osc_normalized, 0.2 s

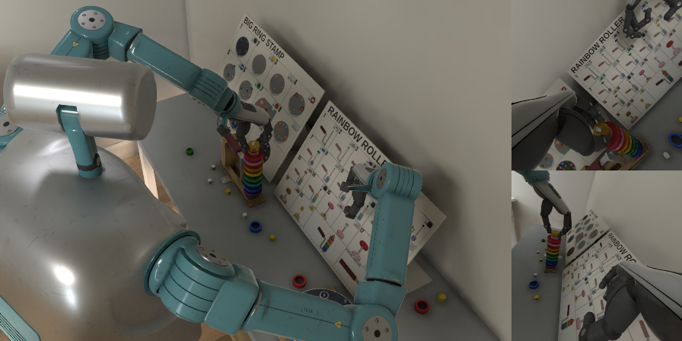R 519 -230 1002, -17 26 -95, 82 57 0, 32, tips 16 14 109, 15 80 109, 7 44 74. L 521 46 997, 0 1 -100, -92 39 1, 20, tips 15 -30 124, 24 -64 125, 6 -65 125. Base. Camera -254 -628 1975, 53 45 -72, 66 -75 1

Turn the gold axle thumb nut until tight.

[0.000, 0.000, 0.000, 0.000, 0.000, 0.000, 0.32, 0.000, 0.000, 0.000, 0.000, 0.000, 0.000, 0.000, 0.000, 0.000, -0.003, 0.002, 0.000, -0.003, 0.001, -0.455, 0.89, -0.005, 0.052, 0.023, 0.007, -0.025, 0.012, 0.001, -0.021, 0.007, 0.000, 0.000, 0.000]
